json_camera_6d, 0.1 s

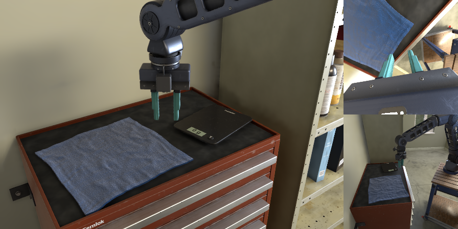R -13 -1 793, 1 89 46, 100 3 -8, 36. Camera 1496, -2 -89 -46
{"arm": {"position": [-0.013, -0.001, 0.793], "rotation": [0.084, -0.462, 0.883, 0.996, 0.026, -0.081], "gripper": 0.036}}

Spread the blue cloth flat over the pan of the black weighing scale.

{"arm": {"position": [-0.005, -0.014, 0.848], "rotation": [0.084, -0.465, 0.881, 0.996, 0.027, -0.080], "gripper": 0.036}}
